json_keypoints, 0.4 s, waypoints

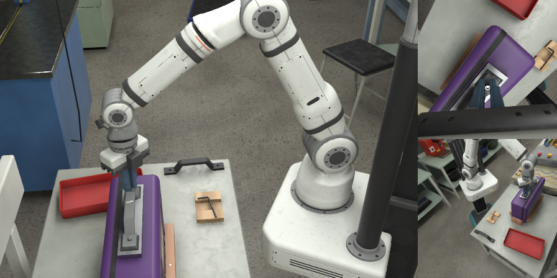R 489 249 976, -1 0 -100, -33 -94 1, 9. Base. Camera -68 1035 1793, 32 -74 -59, -92 -39 -2
{"arm": {"points": [490.1, 249.5, 1096.1, 494.1, 262.4, 976.1, 484.7, 235.4, 976.2]}, "base": [0.0, 0.0, 0.000]}

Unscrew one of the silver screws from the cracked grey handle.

{"arm": {"points": [490.2, 254.0, 1096.0, 483.4, 274.3, 975.9, 495.2, 232.4, 976.0]}, "base": [1.0, 0.0, 0.000]}
